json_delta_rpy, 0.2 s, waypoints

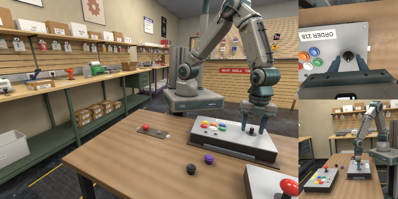R 476 134 83, 1 0 -100, 56 83 1, 50. Base. Camera 929 -352 391, -95 10 -31, 11 99 -2

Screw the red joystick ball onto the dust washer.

{"arm": {"position": {"x": -3.8, "y": -8.0, "z": 31.5}, "rotation": {"roll": -0.2, "pitch": 0.2, "yaw": -0.2}}, "base": {"forward": 0.1, "left": 0.0, "turn_left": 0.1}}
